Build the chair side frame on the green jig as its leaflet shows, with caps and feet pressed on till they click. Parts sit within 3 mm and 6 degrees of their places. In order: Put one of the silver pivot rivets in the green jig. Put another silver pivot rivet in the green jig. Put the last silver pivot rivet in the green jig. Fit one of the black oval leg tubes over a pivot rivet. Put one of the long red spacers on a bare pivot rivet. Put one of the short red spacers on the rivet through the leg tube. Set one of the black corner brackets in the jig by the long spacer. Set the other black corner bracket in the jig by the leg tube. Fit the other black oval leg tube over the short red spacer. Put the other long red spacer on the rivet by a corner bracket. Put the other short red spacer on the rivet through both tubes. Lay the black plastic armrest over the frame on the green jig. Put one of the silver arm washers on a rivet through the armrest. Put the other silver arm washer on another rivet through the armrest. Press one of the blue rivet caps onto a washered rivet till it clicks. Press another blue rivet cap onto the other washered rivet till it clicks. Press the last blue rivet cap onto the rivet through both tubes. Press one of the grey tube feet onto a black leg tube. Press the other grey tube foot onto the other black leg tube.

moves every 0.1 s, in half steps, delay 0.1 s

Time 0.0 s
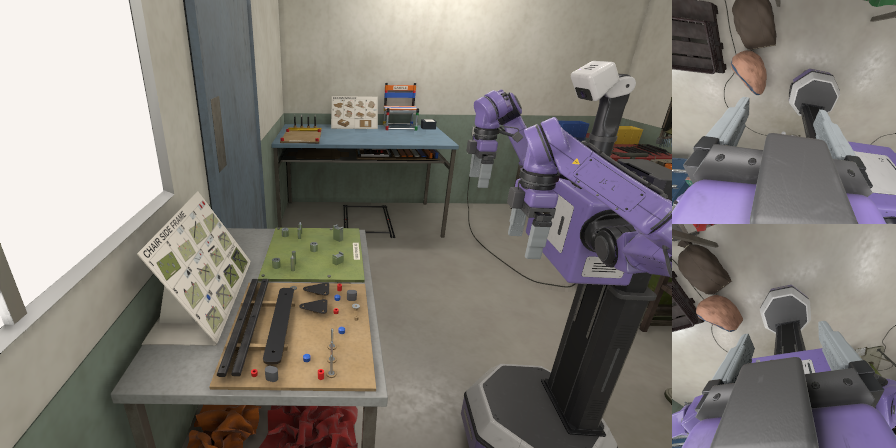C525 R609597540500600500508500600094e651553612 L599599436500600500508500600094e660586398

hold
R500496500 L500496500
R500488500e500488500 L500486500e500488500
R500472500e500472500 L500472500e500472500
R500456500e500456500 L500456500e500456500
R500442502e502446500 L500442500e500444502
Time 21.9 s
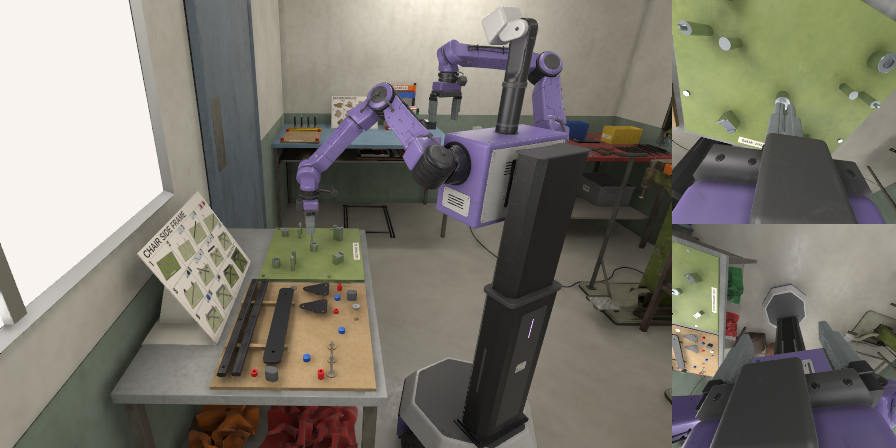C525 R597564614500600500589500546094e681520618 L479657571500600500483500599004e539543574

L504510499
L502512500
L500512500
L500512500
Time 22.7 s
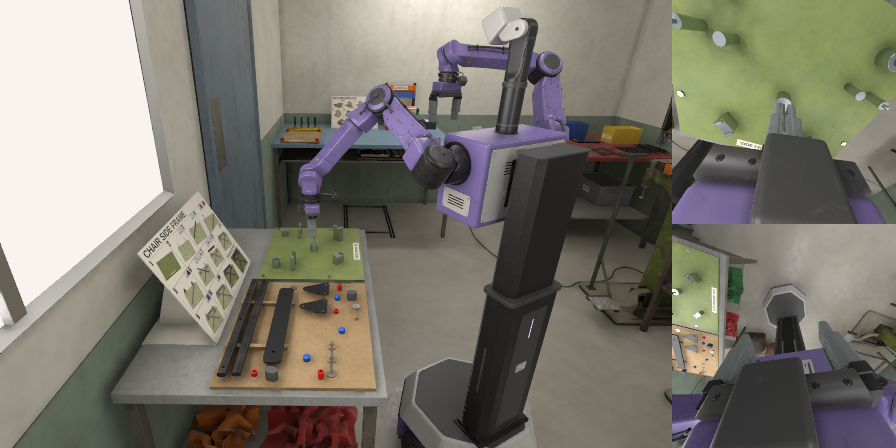C525 R597564614500600500589500546094e681520618 L479660571500600500483500599004e538544574

hold
L500502500500500500513
hold
L500502500
hold
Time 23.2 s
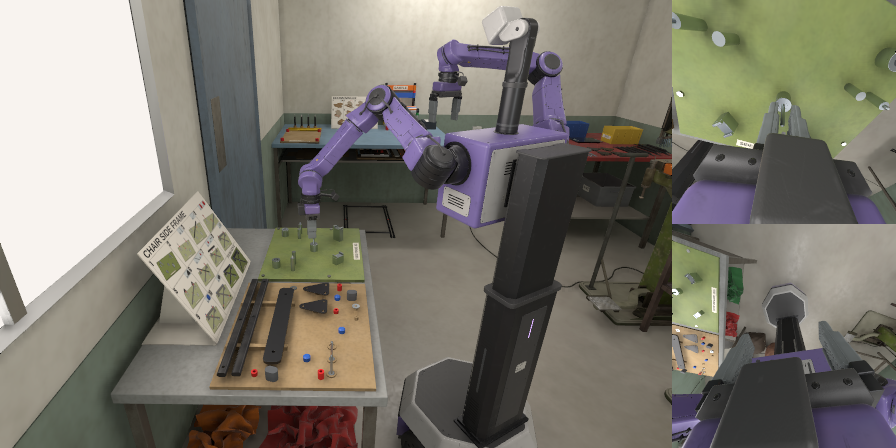C525 R597564615500600500589500546094e681520618 L479660571500600500483500599017e538544574

L502492500
L500478500
L501462490
L504450473e518468487
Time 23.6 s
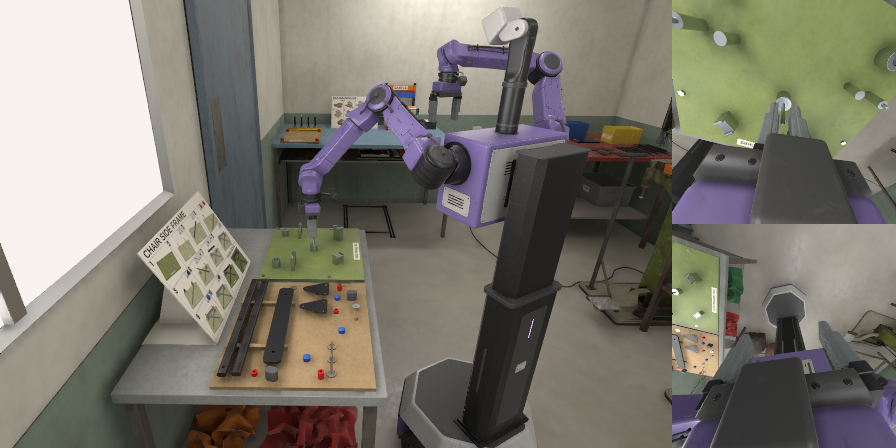C525 R597564615500600500589500546094e681520618 L479658571500600500483500599017e539543573

L507452440500500500503e513462480
L512464405e497460468
L516480376e480462459
L518494360e466464450
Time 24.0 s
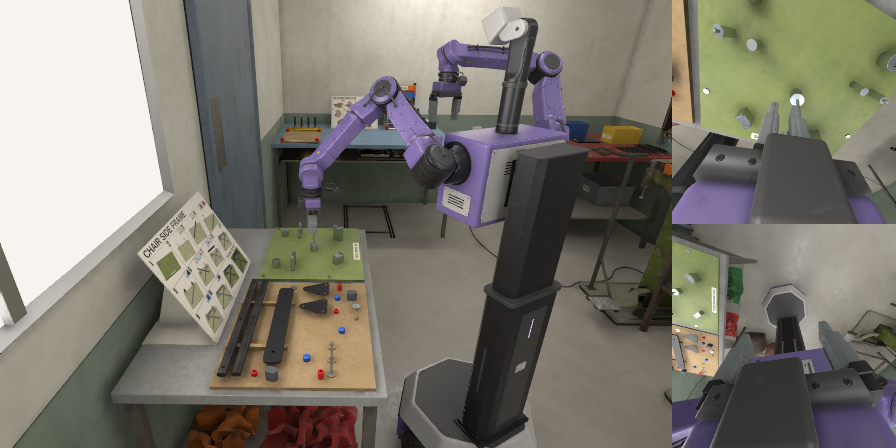C525 R598564615500600500589500546094e681520618 L481651559500600500483500599017e539536569

L519500354e459470445
L519502354e455474440
L519502354e452478434
L521502353e449482431
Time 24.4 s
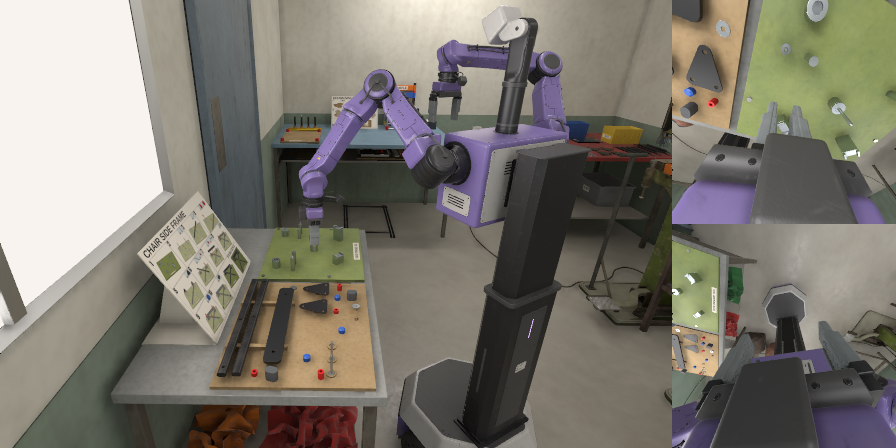C525 R597564615500600500589500546094e681520618 L484651537500600500483500599020e532532560

L521504353e447486427
L519504354e448490423
L519504354e448496421
L519502354e451500418
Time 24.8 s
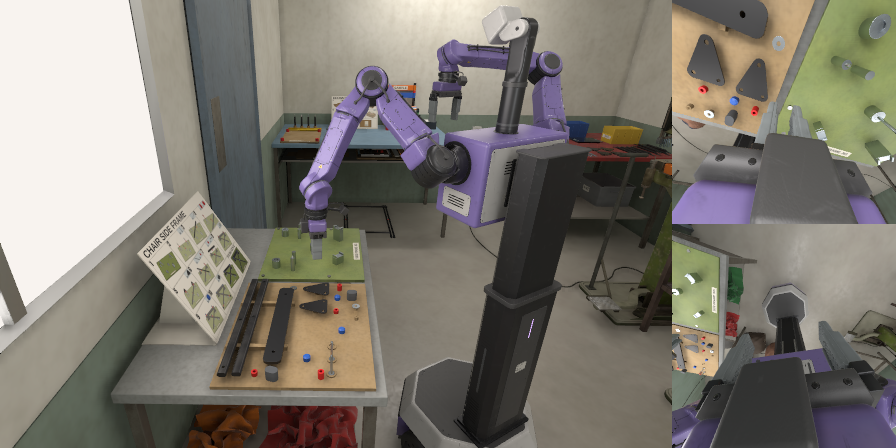C525 R597564614500600500589500546094e681520618 L487652514500600500484500599020e524530547

L519502354e453504416
L519502354e457508413
L519502354e458514411
L519502354e460518411
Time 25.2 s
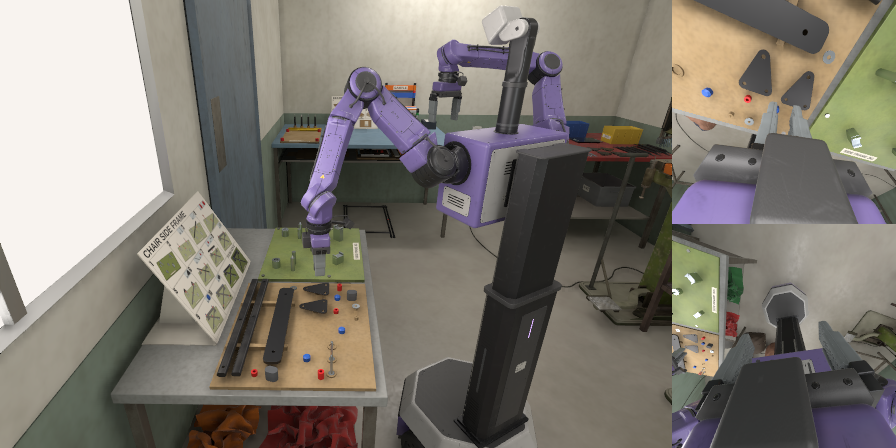C525 R597564615500600500589500546094e681520618 L490652491500600501483499599020e517530533

L519502354e463522413
L519502354e467528412
L518502352e471532411
L519502354e473538411
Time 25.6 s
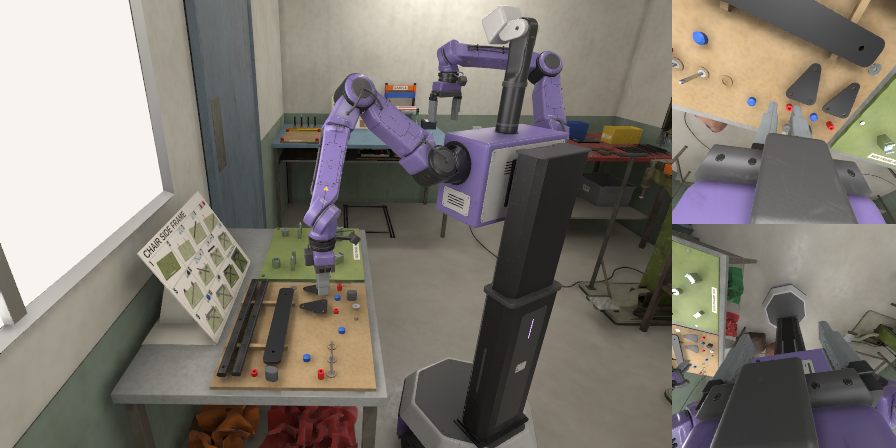C525 R597564614500600500589500546094e681520618 L492653468500600501483500599020e511534519

L519504356e475544415
L518506360e469560426
L515510372e472562433
L512512393498502500500e476562445
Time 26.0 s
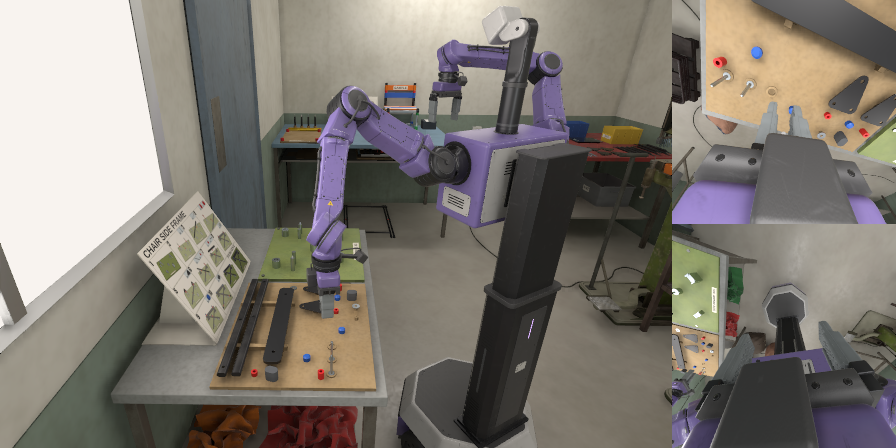C525 R597564614500600500589500546094e681520618 L495654446500600501483499599020e507542506

L510514418e481554456
L508516444e484546472
L505514465e487536482
L502512484
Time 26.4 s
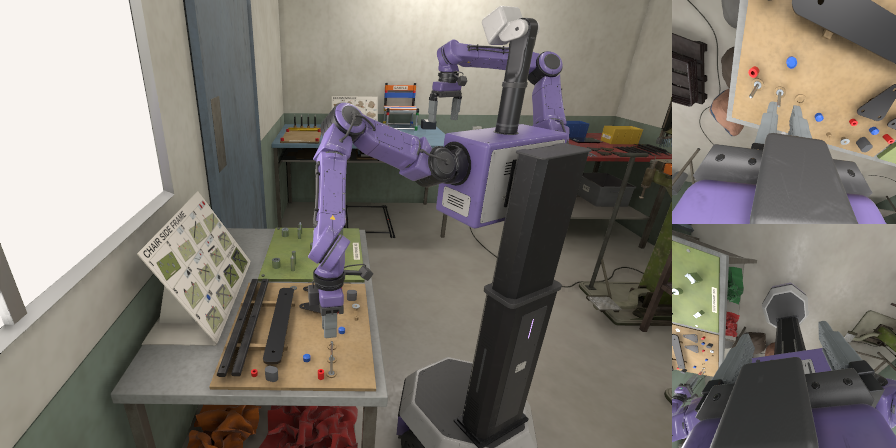C525 R597564614500600500589500546094e681520618 L497656434500600500484500599020e504550501

L501508494
L500504498
hold
hold
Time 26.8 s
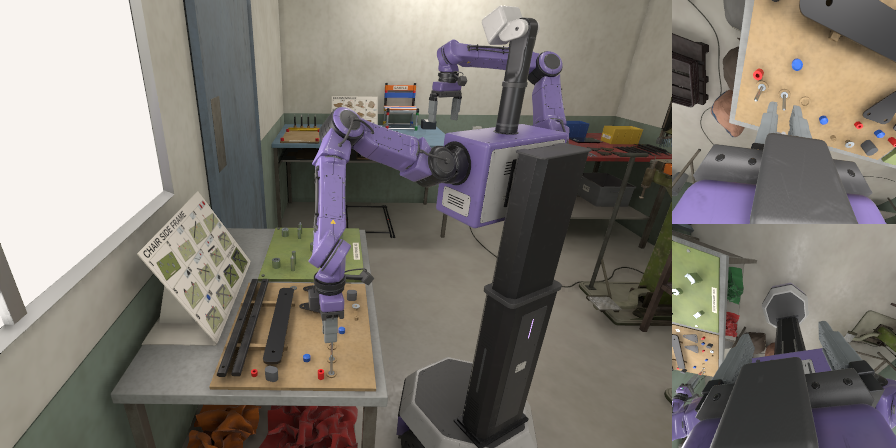C525 R597564614500600500589500546094e681520618 L497657433500600500484500599020e503551500

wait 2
L500510502
L500518502
L500530502
L498536500
L498536500
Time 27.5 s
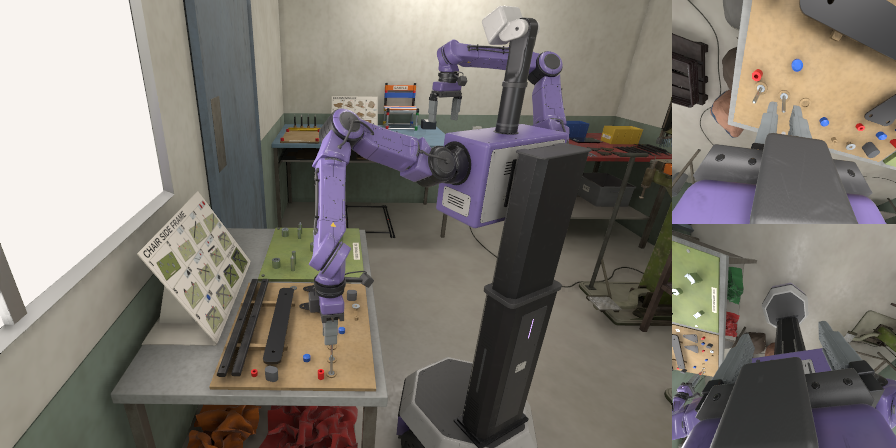C525 R597564614500600500589500546094e681520618 L497660434500600500484500599020e503553499

L500532500
L500522502
L500514500
hold
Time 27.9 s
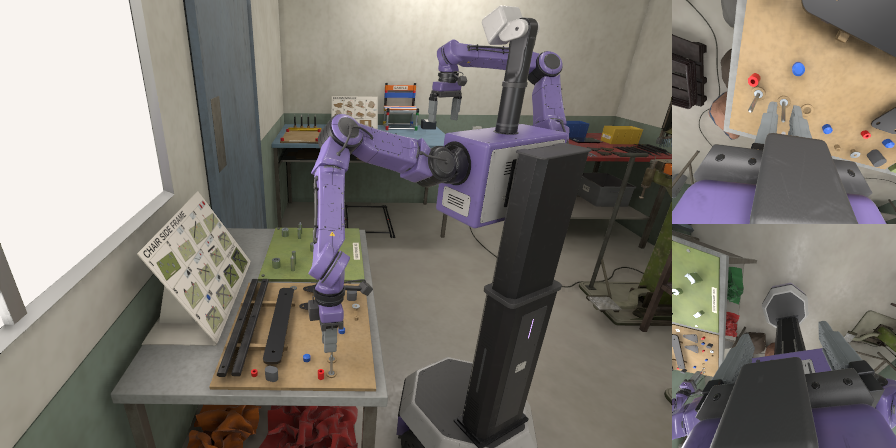C525 R597564614500600500589500546094e681520618 L496665434500600500484500599020e503555497

L502502500
hold
L500500500500498500479
hold
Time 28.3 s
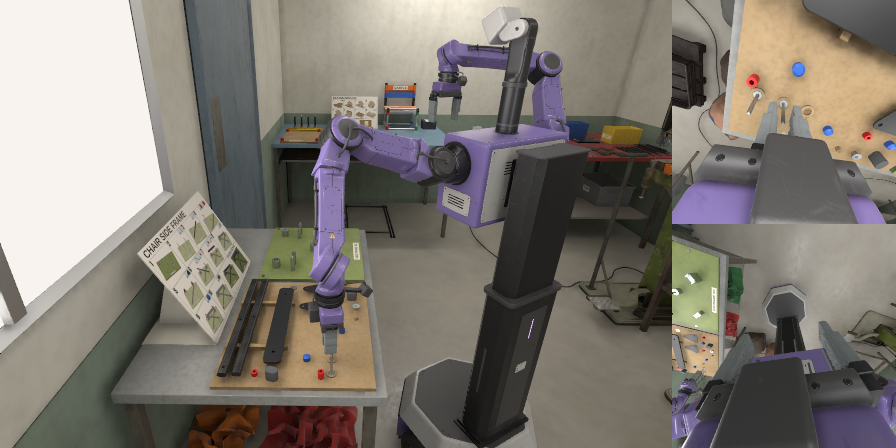C525 R597564614500600500589500546094e681520618 L497666434500600500484500599018e503555497

L500500500
hold
L500498500
L498488502
L496476511
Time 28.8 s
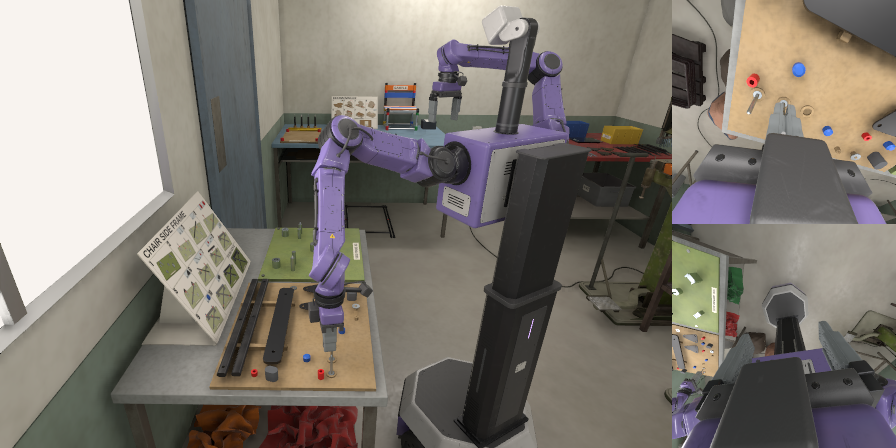C525 R597564614500600500589500546094e681520618 L497666434500600500483500599004e503555497

L483468537
L470468569
L452474600
L445480617
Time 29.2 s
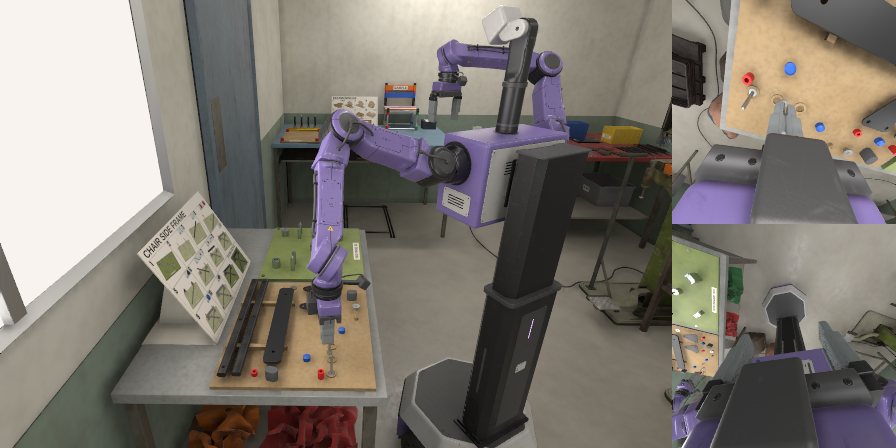C525 R597564614500600500589500546094e681520618 L494661440500600500483500599004e503549504

L440486626
L439488630502502500500
L439490630e510474583
L437490631e510482583
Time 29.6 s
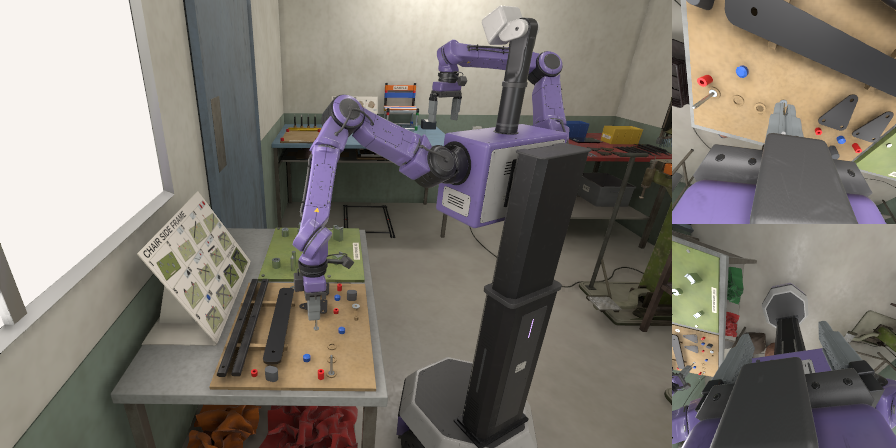C525 R597564614500600500589500546094e681520618 L484659459500600499484501599004e505543516

L437490631e512488583
L437490631e514492581
L439490630
L439490630
